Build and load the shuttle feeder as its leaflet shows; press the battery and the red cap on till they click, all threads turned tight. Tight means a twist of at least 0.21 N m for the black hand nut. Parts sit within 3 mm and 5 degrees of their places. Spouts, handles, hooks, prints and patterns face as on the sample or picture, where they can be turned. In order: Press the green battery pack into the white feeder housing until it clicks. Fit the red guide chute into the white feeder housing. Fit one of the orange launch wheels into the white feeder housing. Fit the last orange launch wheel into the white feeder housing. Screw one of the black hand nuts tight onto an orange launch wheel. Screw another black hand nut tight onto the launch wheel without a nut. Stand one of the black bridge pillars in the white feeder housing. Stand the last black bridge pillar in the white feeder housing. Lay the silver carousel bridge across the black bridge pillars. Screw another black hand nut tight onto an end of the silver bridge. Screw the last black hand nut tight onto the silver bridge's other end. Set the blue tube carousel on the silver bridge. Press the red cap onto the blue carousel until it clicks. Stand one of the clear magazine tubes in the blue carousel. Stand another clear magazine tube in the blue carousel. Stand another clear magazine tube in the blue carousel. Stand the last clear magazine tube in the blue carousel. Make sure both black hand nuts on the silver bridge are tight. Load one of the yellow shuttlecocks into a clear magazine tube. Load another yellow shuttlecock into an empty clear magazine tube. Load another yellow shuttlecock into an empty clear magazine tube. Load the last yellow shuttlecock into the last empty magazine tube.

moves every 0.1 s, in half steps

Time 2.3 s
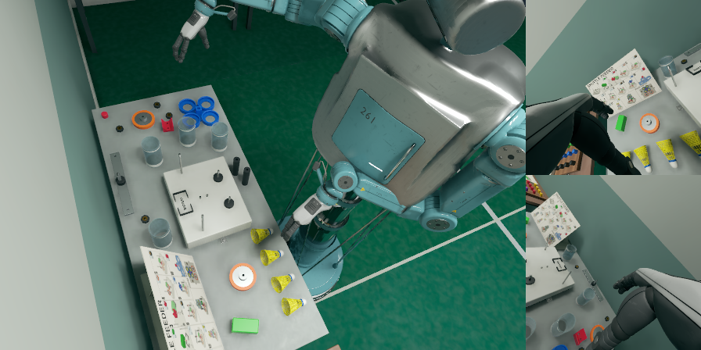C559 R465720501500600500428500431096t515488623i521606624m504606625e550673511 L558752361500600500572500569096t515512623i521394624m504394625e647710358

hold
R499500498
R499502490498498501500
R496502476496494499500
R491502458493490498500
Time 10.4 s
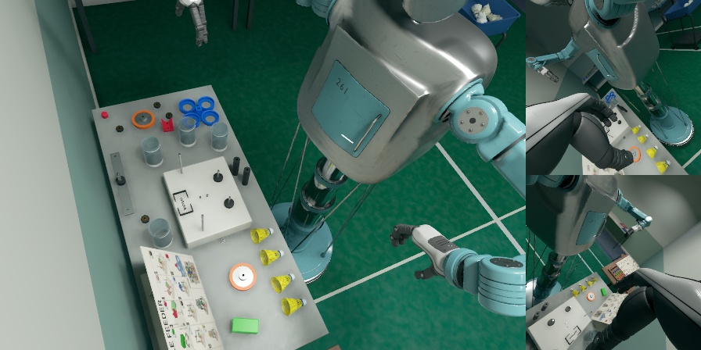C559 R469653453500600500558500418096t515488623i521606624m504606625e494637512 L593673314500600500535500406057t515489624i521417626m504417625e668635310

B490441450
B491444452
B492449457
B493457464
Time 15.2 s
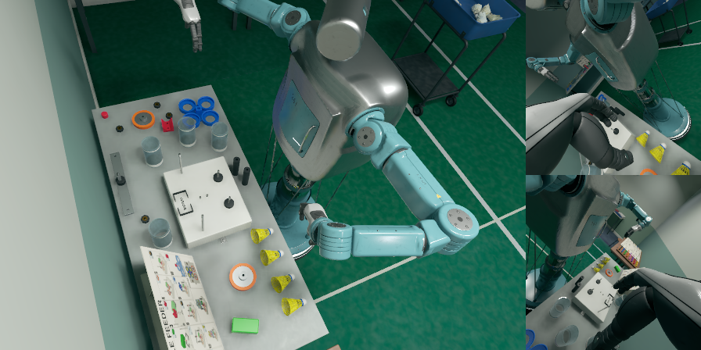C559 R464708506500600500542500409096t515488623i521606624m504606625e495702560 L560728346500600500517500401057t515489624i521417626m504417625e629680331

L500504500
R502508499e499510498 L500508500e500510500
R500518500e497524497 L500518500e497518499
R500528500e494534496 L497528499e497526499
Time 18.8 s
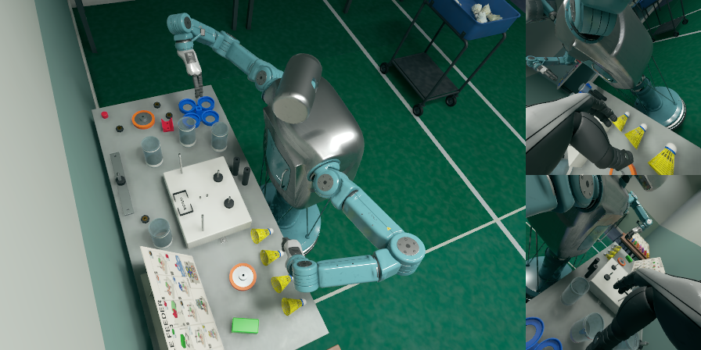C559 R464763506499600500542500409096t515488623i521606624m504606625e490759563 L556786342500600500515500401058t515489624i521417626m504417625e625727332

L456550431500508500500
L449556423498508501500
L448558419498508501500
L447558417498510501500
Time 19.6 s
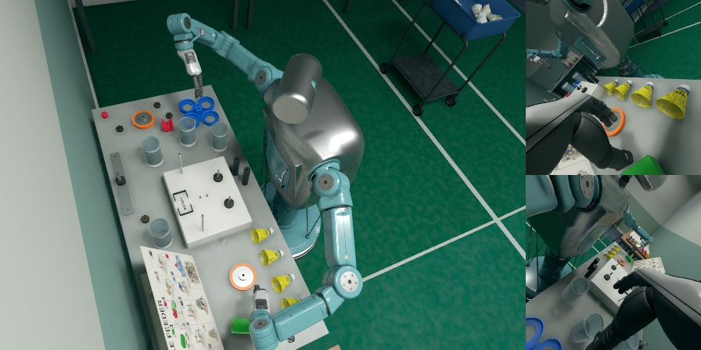C559 R464763506499600500542500409096t515488623i521606624m504606625e490759563 L535811307499600501502501400058t515489624i521417626m504417625e592762320

L453564430497510499500
L468554452496508499500
L482542473
L493524486496502501500
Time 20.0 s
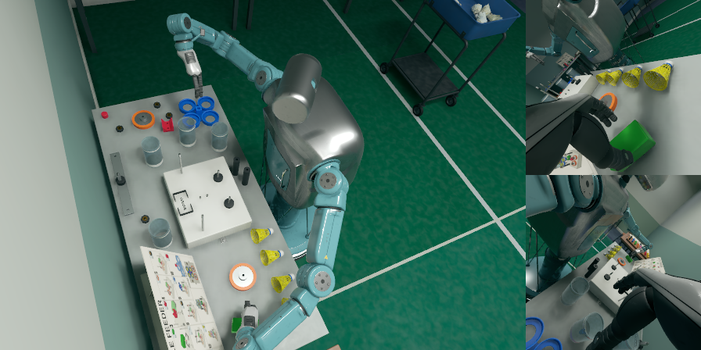C559 R464763506499600500542500409096t515488623i521606624m504606625e490759563 L529822299500600501498501400058t515489624i521417626m504417625e573768323

hold
hold
hold
L494510500
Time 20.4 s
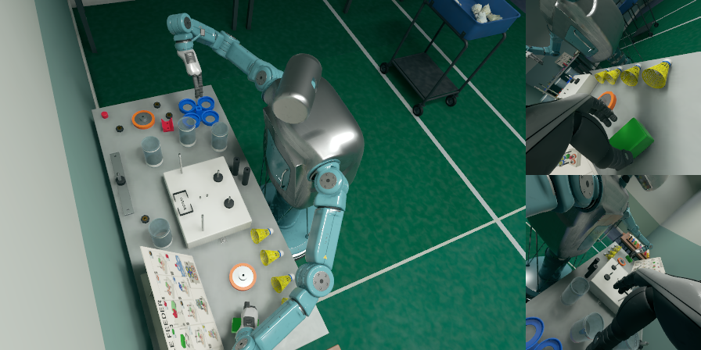C559 R464763506499600500542500409096t515488623i521606624m504606625e490759563 L528822298499600500497500400058t515489624i521417626m504417625e572768323

L490522501499502498500
L492532501
L496536501500500500500t500496500i500503500m500503500
L500534500t500494500i500505500m500505500
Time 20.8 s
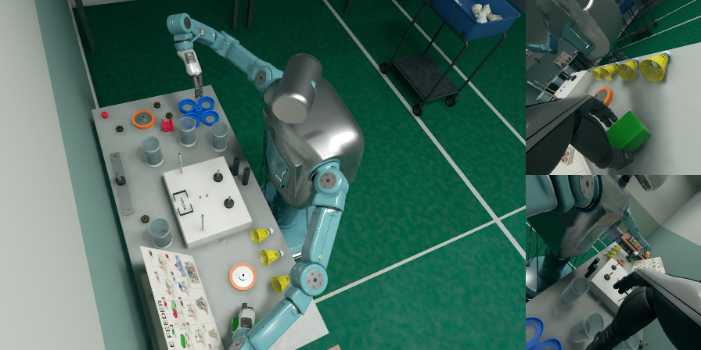C559 R464763506499600500542500409096t515488623i521606624m504606625e490759563 L527828298500600500497500400057t515489624i521417626m504417625e568770324

L500526500m500505500
L500514500t500496500i500505500m500505500
Lt500496500i500505500m500505500
Li500505500m500505500
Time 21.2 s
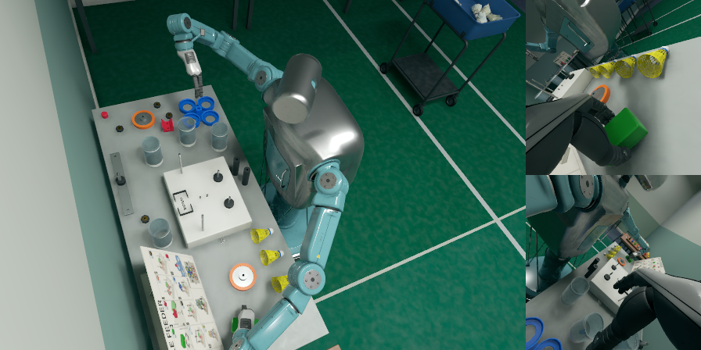C559 R464763506499600500542500409096t515488623i521606624m504606625e490759563 L527832298500600500497500400044t515483625i521424626m504425625e567771325

Lt500501500i500506500m500505500
Lt500499500i500501500m500501500
Lt500489498i500506499m500502499
L500498500t501478495i500511497m500505498
L500480500500496500500t502472493i499516496m500508498
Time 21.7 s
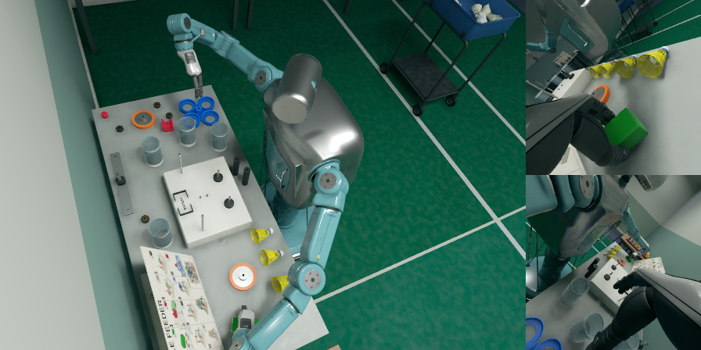C559 R464763506499600500542500409096t515488623i521606624m504606625e490759563 L527831299500600500497500400040t515481624i521427625m504426625e567771325

L499456503500492500500t502474494m500508498
L492428513500480500500t502474493i499518495m500510497e547476483
L483410525500470500500
L476404540501464502500
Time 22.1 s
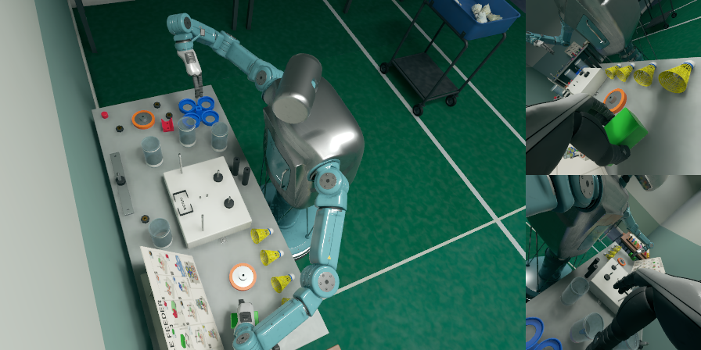C559 R464763506499600500542500409096t515488623i521606624m504606625e491759563 L525816302500600499514499401039t515481624i521427625m504426625e576767322

L468408554503462501500
L464414564502460499500
L459420568502460499500
L454426574503460501500
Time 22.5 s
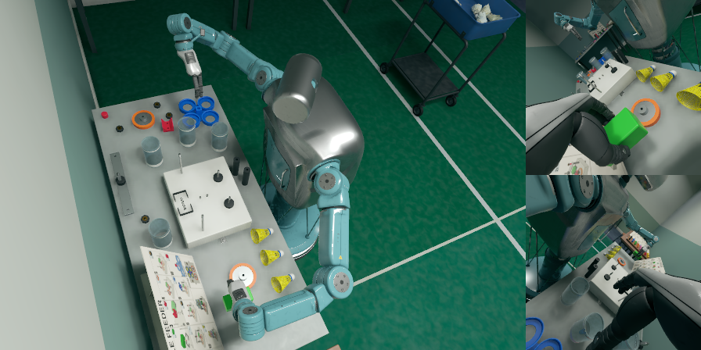C559 R464763506499600500542500409096t515488623i521606624m504606625e491759563 L517798316501600499542499409039t515481624i521427625m504426625e585763320

L451432577501460502500
L450436580501462502500e505484496
L449440582501462502500
L448446585503460501500
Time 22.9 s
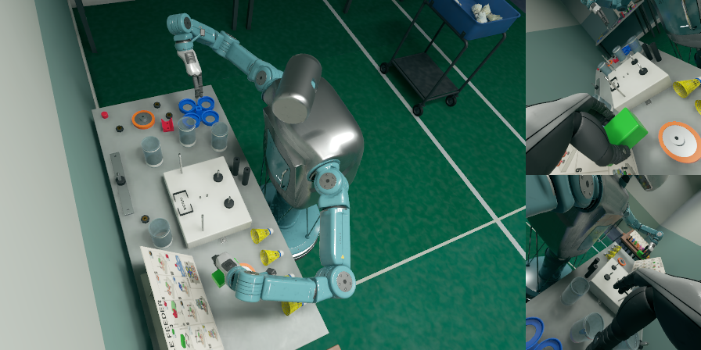C559 R464763506499600500542500409096t515488623i521606624m504606625e490759563 L506785333501600499566499425039t515481624i521427625m504426625e586760320

L446450587503460501500
L446454587501460502500
L444458588501460502500
L443462591503462501500
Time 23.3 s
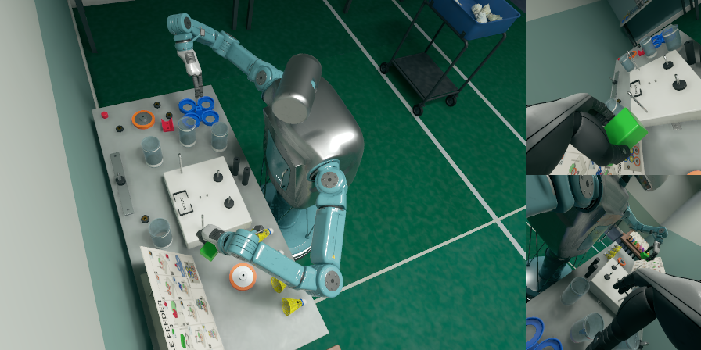C559 R464763506499600500542500409096t515488623i521606624m504606625e490759563 L494776352500600499585499447039t515481624i521427625m504426625e576760320

L444468592503462501500
L444476592500460500500
L445482594500460500500
L443490595501460502500
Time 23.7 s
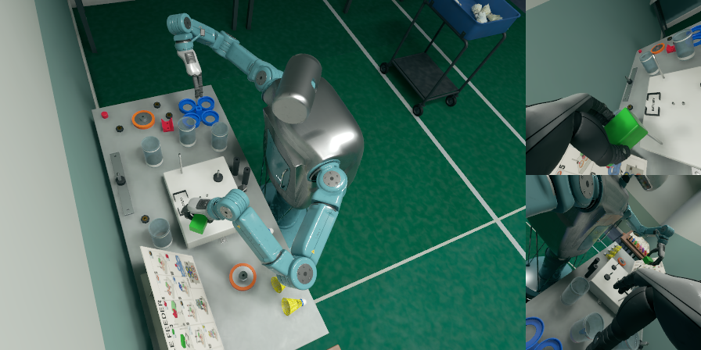C559 R464763506499600500542500409096t515488623i521606624m504606625e490759563 L482771372500600499597499474039t515481624i521427625m504426625e557759325

L443498595503460501500
L442510593503460501500
L445524590501462502500
L449544584500462500500e427506569
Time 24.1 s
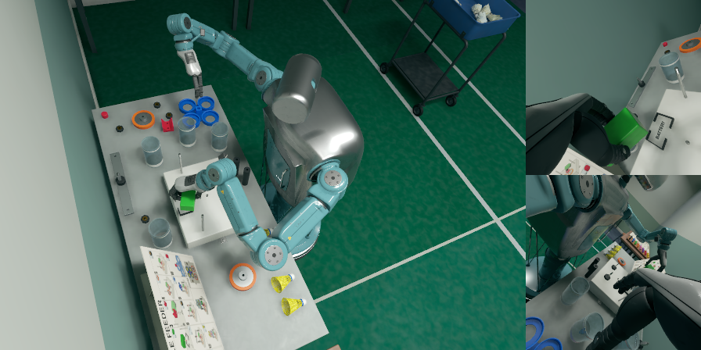C559 R464763506499600500542500409096t515488623i521606624m504606625e490759563 L469775392500600500600500503039t515481624i521427625m504426625e536758338

L455562576500460500500e440516568
L464580560500460500500e455532563
L475594543500462500500e472546553
L485602524501466502500e489552540
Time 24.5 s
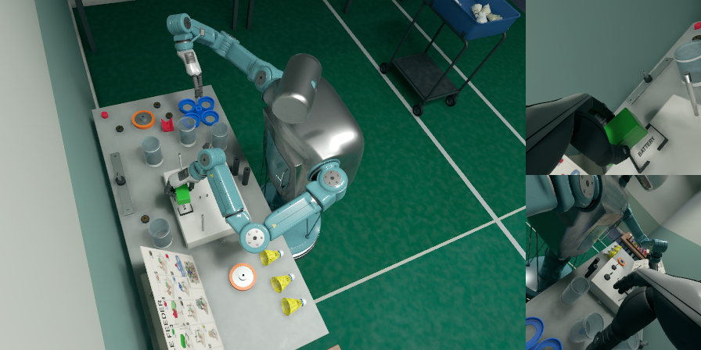C559 R464763506499600500542500409096t515488623i521606624m504606625e490759563 L462793404500600500595500531039t515481624i521427625m504426625e526764352

L494598513501472502500e499552528
L498580505500482500500e505540515
L498556501
L500526500
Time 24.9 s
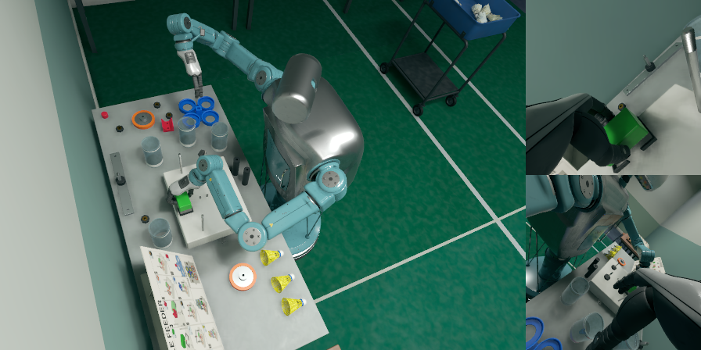C559 R464763506499600500542500409096t515488623i521606624m504606625e490759563 L461809405500600500591500542039t515481624i521427625m504426625e526773356

hold
L502498499
hold
hold
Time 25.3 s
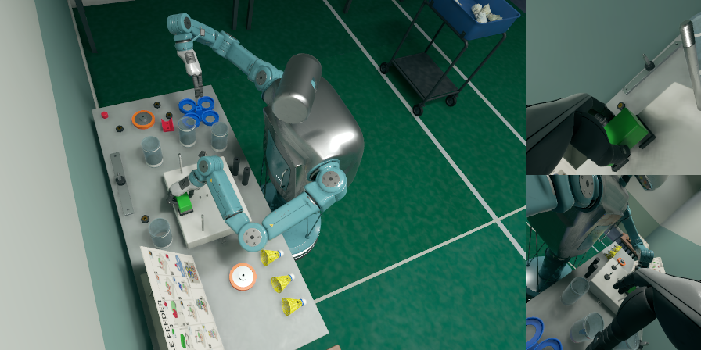C559 R464763506499600500542500409096t515488623i521606624m504606625e490759563 L462809405500600500591500541039t515481624i521427625m504426625e527774356

L500502500500502500500
L502506499
L502508499497502499500
L500506500
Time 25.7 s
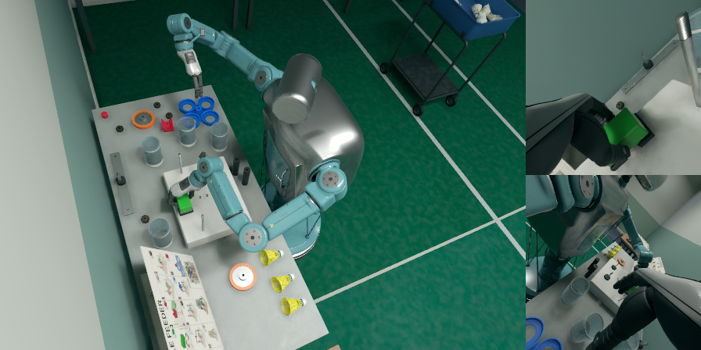C559 R464763506499600500542500409096t515488623i521606624m504606625e490759563 L462811405501600499592500540039t515481624i521427625m504426625e527774356

L500506500
L500508500
L500508500
L500508500
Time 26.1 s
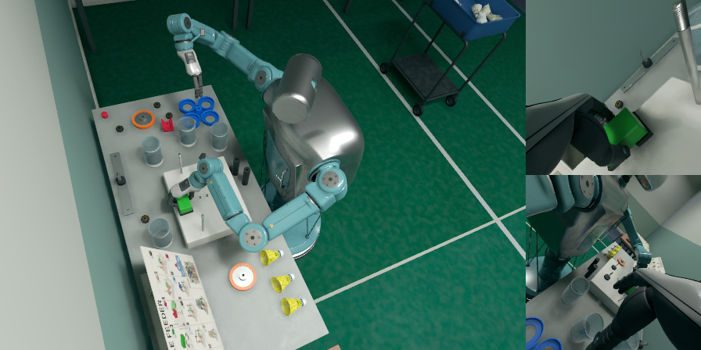C559 R464763506499600500542500409096t515488623i521606624m504606625e490759563 L462813405501600499592500540039t515481624i521427625m504426625e527775356

L500508500
L500506500
L500502500
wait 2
L500504500t502469491i500520495m501511497
L500508500t502468491i500521495
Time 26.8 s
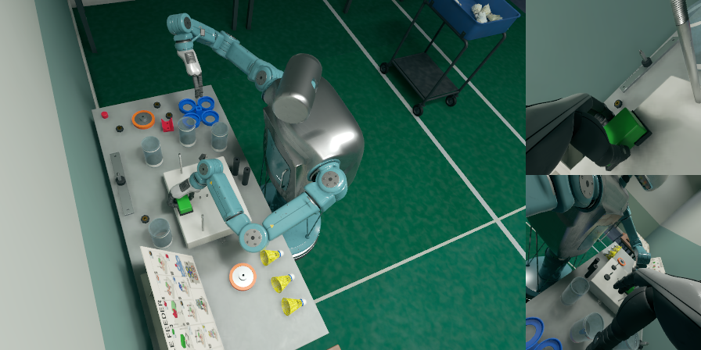C559 R464763506499600500542500409096t515488623i521606624m504606625e490759563 L462814405500600499592500540039t515481624i521427625m504427625e527776356

L500512500t502467490i500521494
L502516499m500512497
L502520499
L502524499
